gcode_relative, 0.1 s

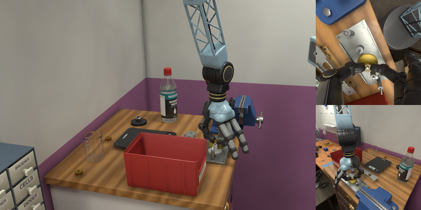R 433 -218 34, 0 -1 -100, -68 73 -1, 10, tips 0 -20 158, 30 107 170, 0 13 160, -30 106 170. Camera 588 925 643, 5 -93 -36, -100 -3 -5

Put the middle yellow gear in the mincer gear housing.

G91 G1 X-0.3 Y0.3 Z-0.1 A0.0 B0.0 C0.0 S0.0
M100 (thumb) 0.0 -1.3 0.6
M100 (middle) 0.0 1.1 0.7
